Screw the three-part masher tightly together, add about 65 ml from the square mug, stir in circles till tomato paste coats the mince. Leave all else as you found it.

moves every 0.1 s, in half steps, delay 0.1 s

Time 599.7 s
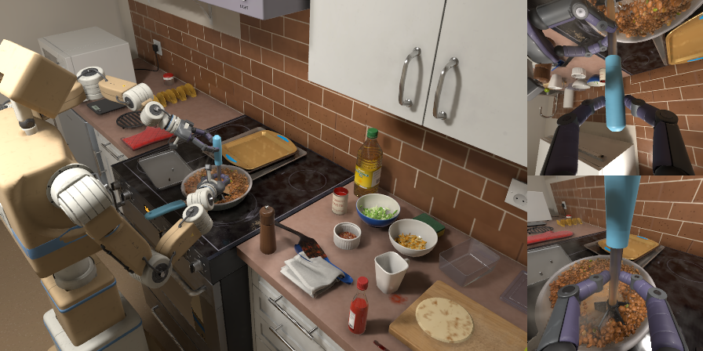C534 R457725584516525596599500483009t500486645i500511646e417722471 L456695587582557505495500600022t500519645i500481646e353645614

hold
hold
hold
hold
hold
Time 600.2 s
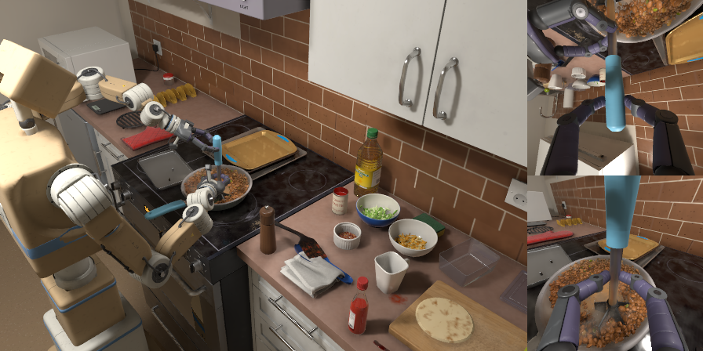C534 R457725584516525596599500483009t500486645i500511646e417722471 L456695587582557505495500600022t500519645i500481646e353645614

R462496494 L462496497
R428496499 L426496500
R419492518 L420492520
R429488541 L433488543
R457484559 L460486559
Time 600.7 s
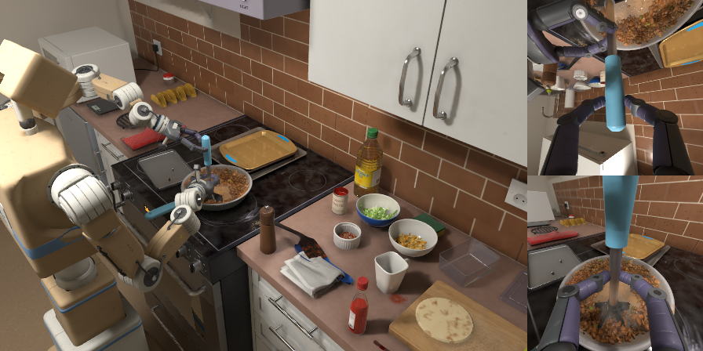C534 R446724585516525596599500483009t500487645i500512646e409725471 L445694588582556505494499600022t500519645i500481646e345644621

R483480567e508482558 L483480567e454492527
R511474558 L509474560e477486511
R527466546 L528466545
R537458525 L537460525
R541454508 L541454508
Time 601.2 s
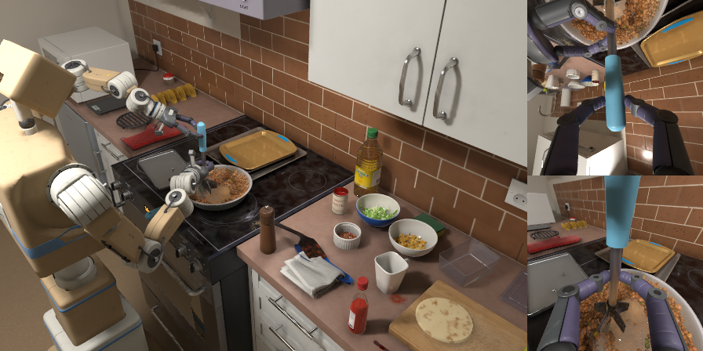C534 R443719602516525596599500483009t500487645i500512646e410721484 L442689605582557504495500600022t500520645i500481646e336642626

R537454493 L534454493
R527458483 L526458481
R515466478 L515466478
R508474479 L506474480
R502484487 L500484489
